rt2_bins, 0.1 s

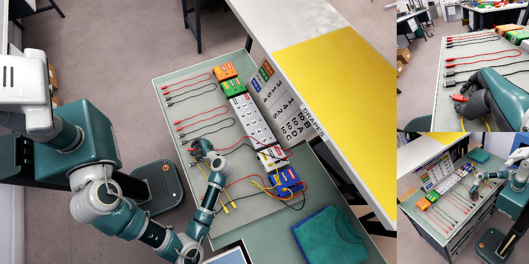R 361 -15 846, -60 29 -75, 44 90 0, 11, tips 15 28 124, 15 65 125, 6 43 74, -10 40 66, -21 39 59. Base. Camera 334 -294 1723, 9 37 -92, 93 -36 -5

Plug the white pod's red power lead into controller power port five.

0 128 128 128 128 128 128 235 128 131 128 128 125 128 128 128 128 128 128 128 128 128 128 128 128 128
